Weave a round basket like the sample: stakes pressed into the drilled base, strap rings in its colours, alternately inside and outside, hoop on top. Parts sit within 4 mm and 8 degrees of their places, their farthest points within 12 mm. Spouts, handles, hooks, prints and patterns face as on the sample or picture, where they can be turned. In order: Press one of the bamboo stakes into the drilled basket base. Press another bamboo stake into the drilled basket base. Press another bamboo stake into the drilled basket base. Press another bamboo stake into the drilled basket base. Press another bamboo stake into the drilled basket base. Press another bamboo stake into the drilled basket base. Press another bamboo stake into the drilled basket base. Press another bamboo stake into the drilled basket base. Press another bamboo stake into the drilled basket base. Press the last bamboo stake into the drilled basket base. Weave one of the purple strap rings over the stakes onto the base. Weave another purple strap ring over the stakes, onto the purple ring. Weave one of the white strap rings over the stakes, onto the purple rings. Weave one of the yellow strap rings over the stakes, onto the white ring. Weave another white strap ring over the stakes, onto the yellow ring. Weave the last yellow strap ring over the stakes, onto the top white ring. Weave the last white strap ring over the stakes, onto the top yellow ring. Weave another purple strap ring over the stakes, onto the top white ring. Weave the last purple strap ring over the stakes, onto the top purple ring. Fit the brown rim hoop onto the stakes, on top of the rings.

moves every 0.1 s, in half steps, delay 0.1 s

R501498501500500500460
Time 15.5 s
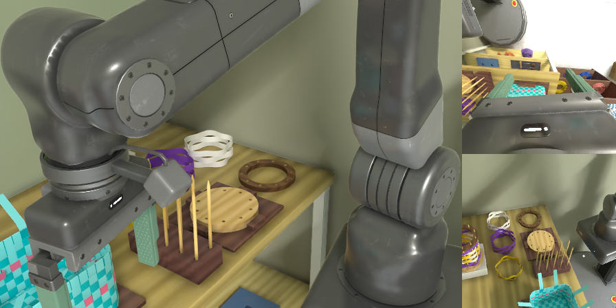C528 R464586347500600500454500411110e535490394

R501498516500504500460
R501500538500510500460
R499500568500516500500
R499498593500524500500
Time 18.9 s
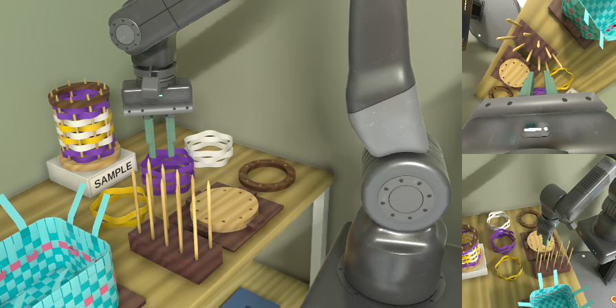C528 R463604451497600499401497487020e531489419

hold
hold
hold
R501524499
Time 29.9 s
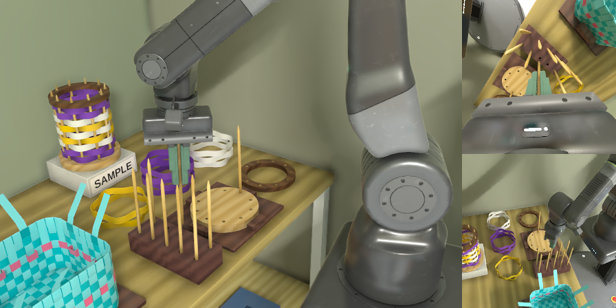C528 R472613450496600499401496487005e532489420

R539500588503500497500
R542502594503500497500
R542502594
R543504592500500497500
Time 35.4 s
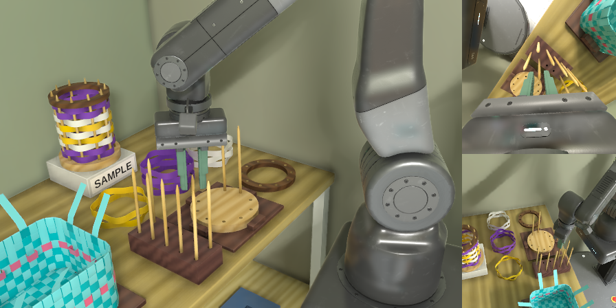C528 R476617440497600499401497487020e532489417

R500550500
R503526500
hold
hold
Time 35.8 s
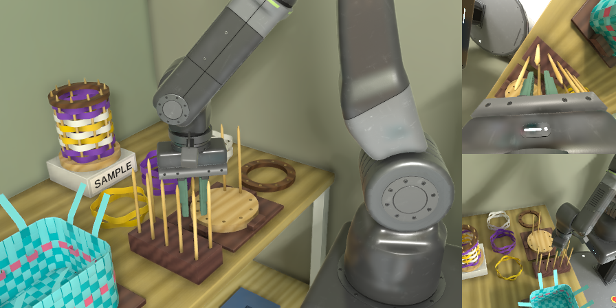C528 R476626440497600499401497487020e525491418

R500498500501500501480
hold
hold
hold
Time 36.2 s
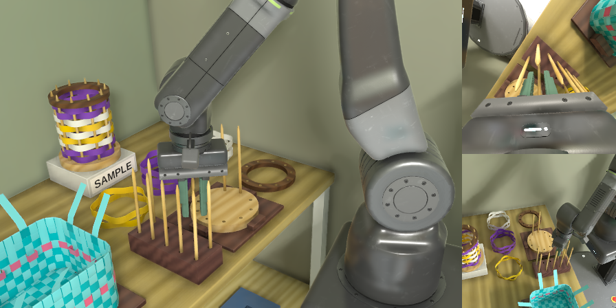C528 R476626440496600500401496487020e525491418

hold
hold
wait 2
R503476500
R504452501
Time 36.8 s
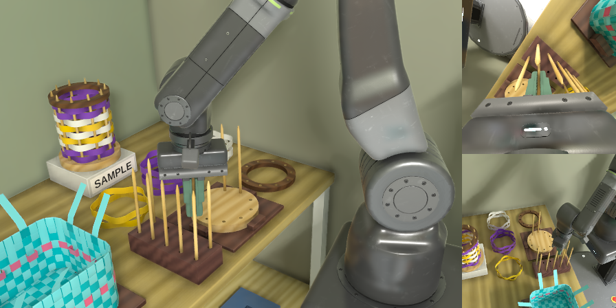C528 R476624440496600500401496487005e527490417

R508438506
R513438516
R531458543499500499500
R548484568500500497500
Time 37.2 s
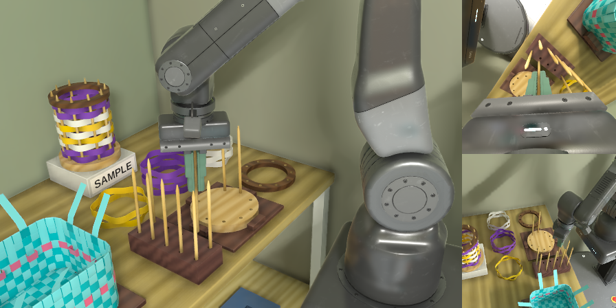C528 R479612445496600499401496487005e540488417

R557500587
R561502591501500496500
R564502594
R563504592501500496500
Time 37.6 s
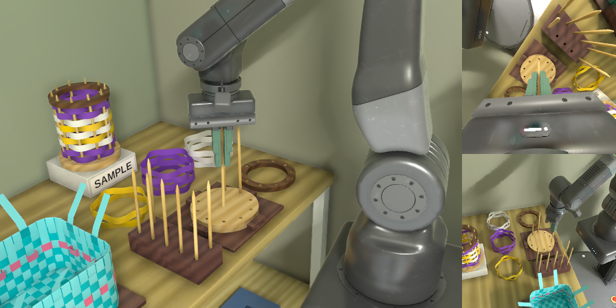C528 R494612466498600499401498487005e541488421

R556508582
R545512565
R527524538
R511534514
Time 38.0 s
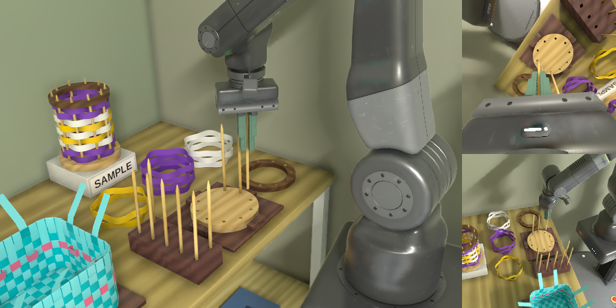C528 R501615477499600499401499487005e538489427

R501530501501500499500
R500518500
R500508500
hold
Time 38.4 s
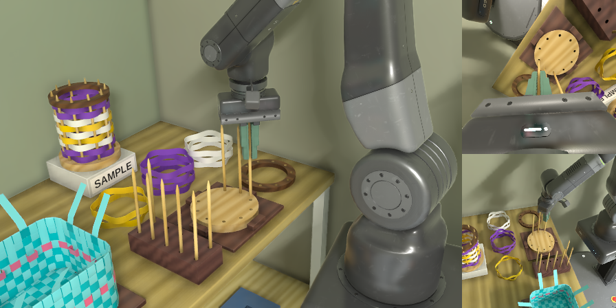C528 R502620478500600500401500487005e535490430

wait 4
R500504497
R500510494
R500516497
R501518499
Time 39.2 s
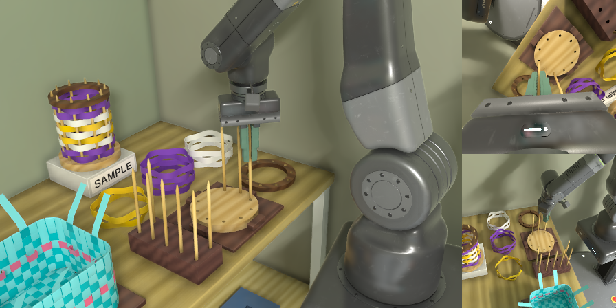C528 R501621477500600500401500487005e533490431

R501518499
R499518499
R499516499
R500518500
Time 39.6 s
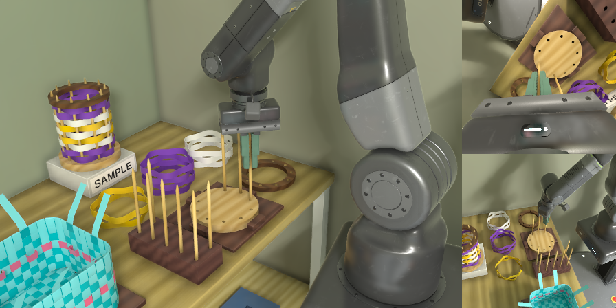C528 R501625477500600500401500487005e531491433

hold
hold
R500508500
R501500499500500500515
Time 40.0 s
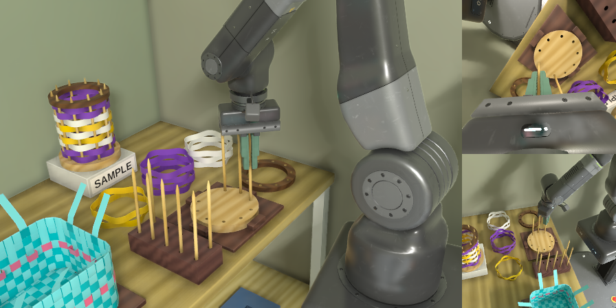C528 R501625477500600500401500487005e531491433

R501498499
hold
hold
hold
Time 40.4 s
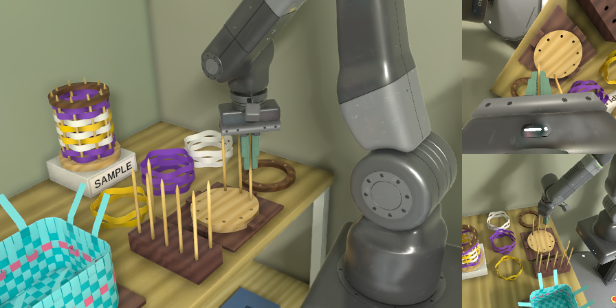C528 R502625477500600500401500487020e531491432

R500498500
R500494500
R500476500
R501454499
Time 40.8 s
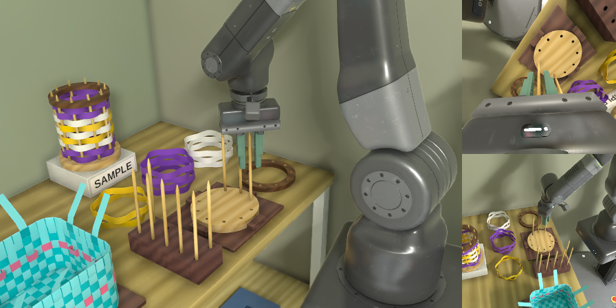C528 R501623478500600500401500487020e533490431

R501426499
R500404497
R499394499
R493396496
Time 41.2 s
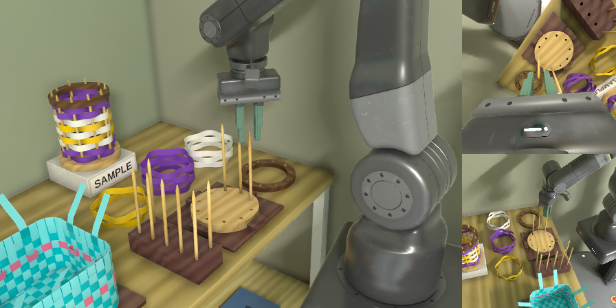C528 R501601477500600500401500487020e546487420

R473416487
R451442476
R427478465499500501500
R411506458
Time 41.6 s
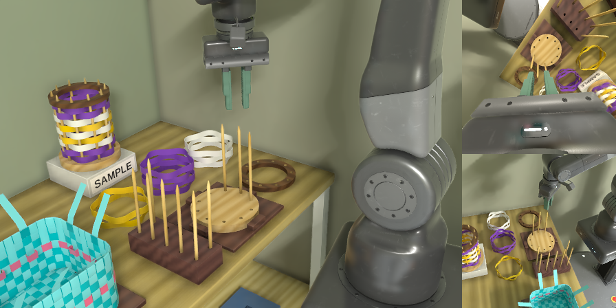C528 R492591473499600500401499487020e550487417

R404522454500500503500
R401524454
R404524454499500504500
R406526455
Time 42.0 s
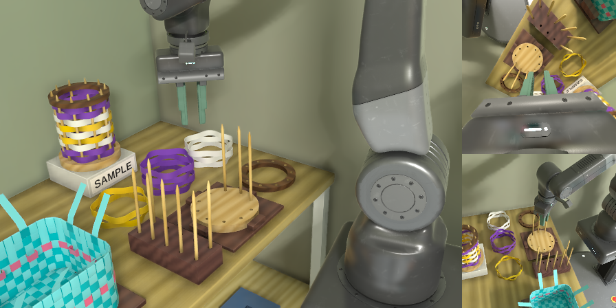C528 R471595463498600500401498487020e538488420

R415534460
R431544467
R458562480500500503500
R483580491
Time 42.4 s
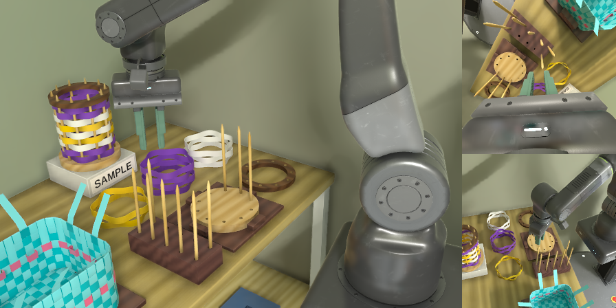C528 R456605456497600500401497487020e524491422

R496588499
R500584500
R500570500
R500550500
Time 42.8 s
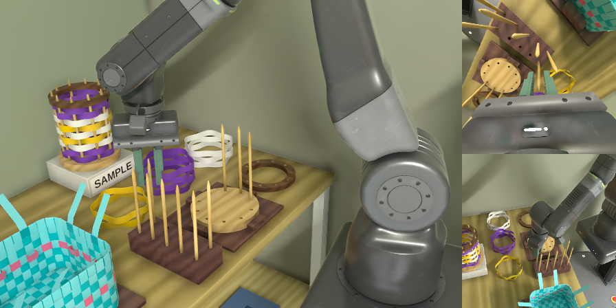C528 R455624456497600500401497487020e512496425

R501526499
hold
hold
R503498500500500500480
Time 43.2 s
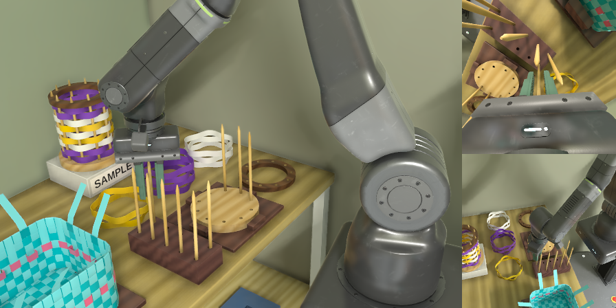C528 R455626456497600500401497487020e510497425

hold
hold
hold
hold
hold
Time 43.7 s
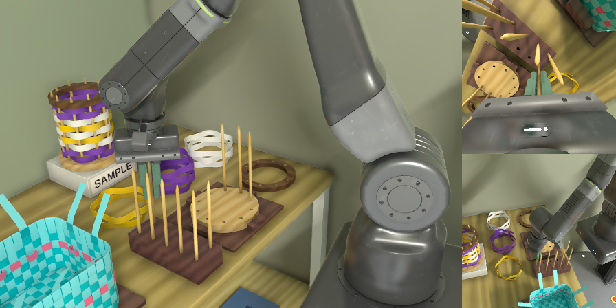C528 R456626456497600500401497487005e510497425

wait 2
R501478499
R503456500
R507440504
R513438510
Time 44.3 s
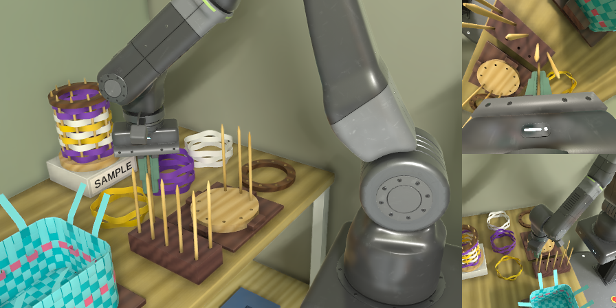C528 R456618456496600500401496487005e515495424

R529456530
R545480551
R559496568500500497500
R566500578
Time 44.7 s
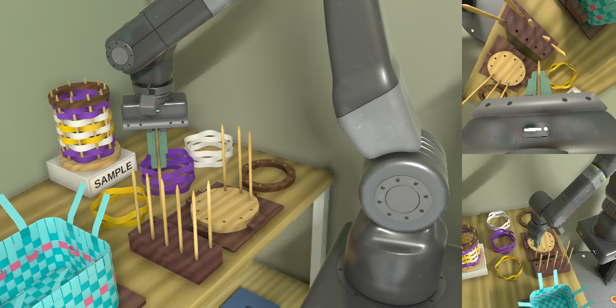C528 R464613466497600499401497487005e523492426

R569502581501500496500
R567504577501500496500
R555510561
R538516544
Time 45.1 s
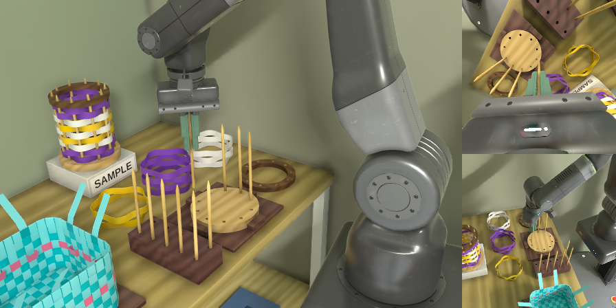C528 R477613481499600499401499487005e525493433

R520526523501500499500
R507532507
R500526500
R501516499
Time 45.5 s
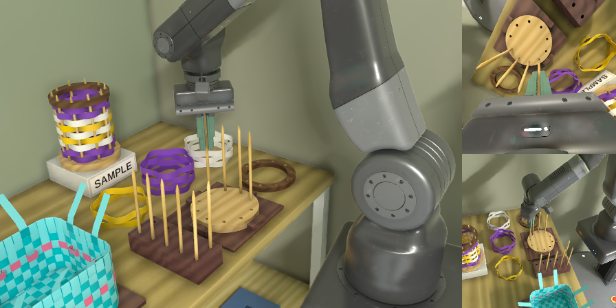C528 R480620485500600500401500487005e522494436

hold
hold
hold
hold
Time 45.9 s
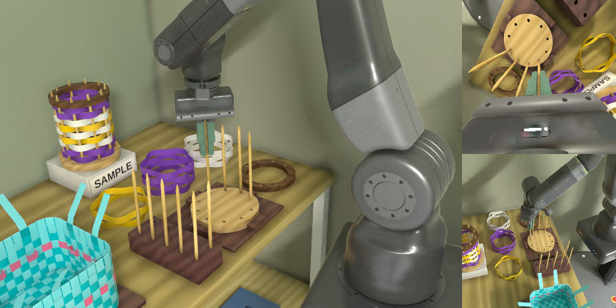C528 R480620485500600500401500487005e522495437

hold
R501504496
R501510496
R501516496
R501516499
R500516500
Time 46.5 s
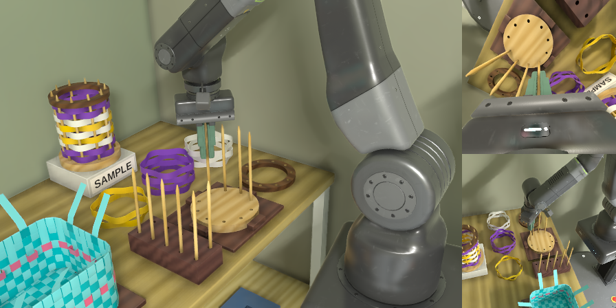C528 R480623485500600500401500487005e520495438

R501518499
R501516499
R501520499
hold
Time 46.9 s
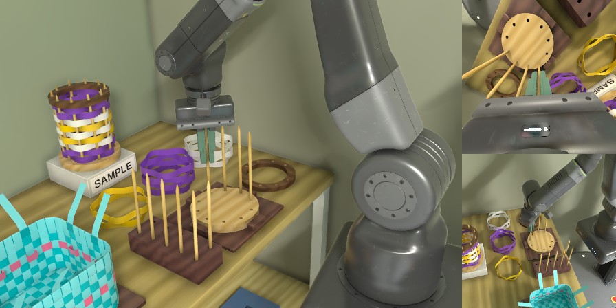C528 R480625485499600500401499487005e519496439

hold
R501524499
R501528499
hold
hold
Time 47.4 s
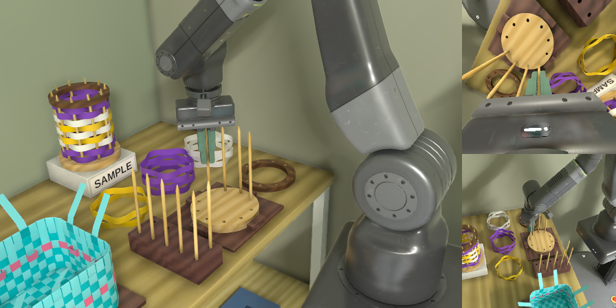C528 R480625485499600500401499487005e518496439

hold
R501512499
R501500499500500500515
R501498499
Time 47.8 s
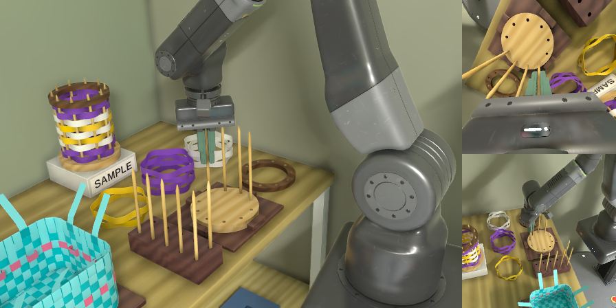C528 R480625485500600500401500487005e519496438

R501498499500500500500
hold
R501494499
R501476499
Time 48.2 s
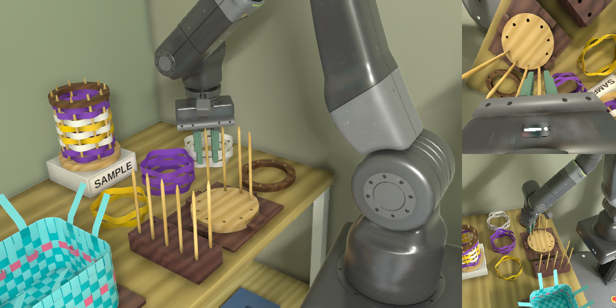C528 R480625485500600500401500487020e519496438

R501452499
R501424499
R501404499
R500394497
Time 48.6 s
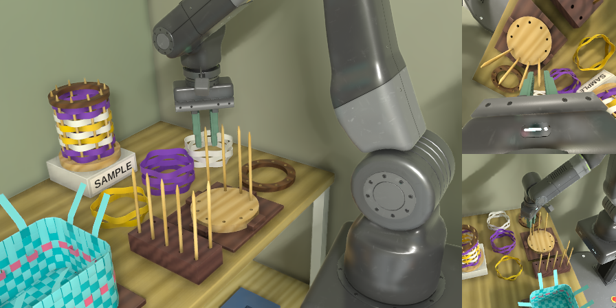C528 R480610485500600500401500487020e528492432

R500396492
R503416472
R506442446
R508476419499500501500
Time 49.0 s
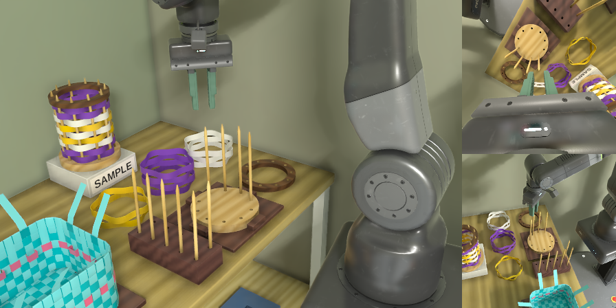C528 R481592479500600500401500487020e540488423

R508504402
R509520395500500503500
R508522394
R508522394
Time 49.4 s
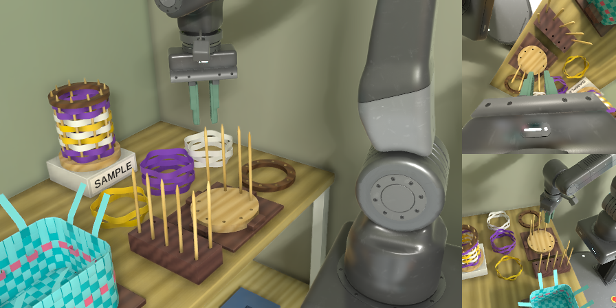C528 R482594457498600500401498487020e550487415

R508524397497500503500
R508532408
R506544427
R500564455499500501500
